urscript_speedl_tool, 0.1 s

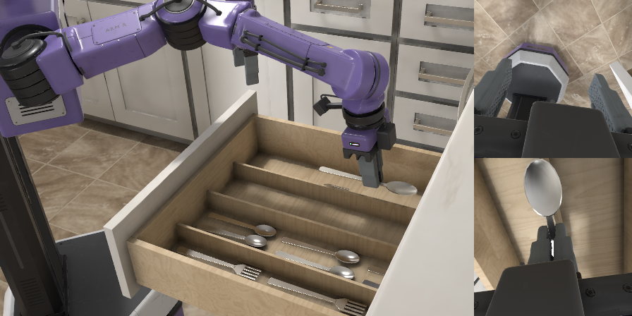R 188 643 835, 15 99 0, -54 8 -84, 8. L -31 615 1245, 0 100 0, 26 0 -96, 94. Camera 728, -5 57 82, 100 8 0

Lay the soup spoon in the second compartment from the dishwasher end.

speedl(in_tool([-0.042, 0.158, 0.048, -0.10, 0.00, -0.13]), a=5) # right
rq_move(255) # right
speedl(in_tool([0.000, 0.000, 0.000, 0.00, 0.00, 0.00]), a=5) # left
rq_move(0) # left
